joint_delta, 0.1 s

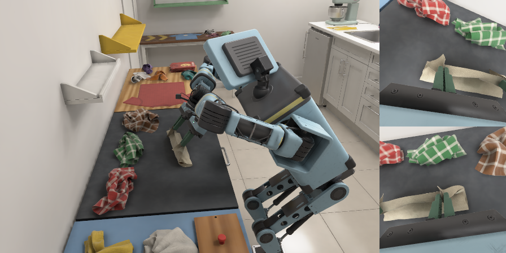R joints 151 50 -109 133 60 -68 80, 526 -169 888, 65 12 -75, 19 -98 1, 7. L joints 152 8 -104 116 -107 88 -61, 495 -1 891, 65 12 -75, 19 -98 1, 2. Torso joints 266. Base. Camera 517 1195 1600, -4 -88 -46, -100 7 -4

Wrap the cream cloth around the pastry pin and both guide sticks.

R486511491532442494535499 L491483493518471524534499 B500500500
